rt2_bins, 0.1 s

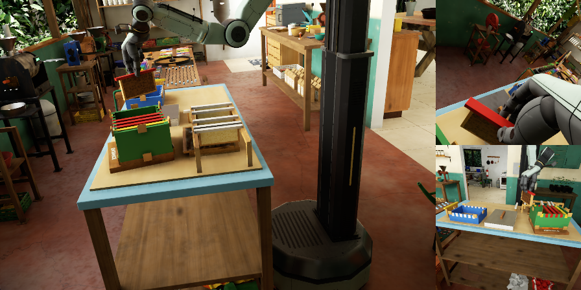R 738 27 1137, 0 -1 -100, 49 -87 1, 13, tips 19 40 149, 31 71 151, 8 72 149, -13 51 68. Base. Camera 537 1425 1403, -6 -91 -40, -99 10 -8

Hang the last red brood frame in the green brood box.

0 129 147 129 128 128 117 255 128 128 128 128 128 128 128 128 128 128 128 128 128 128 128
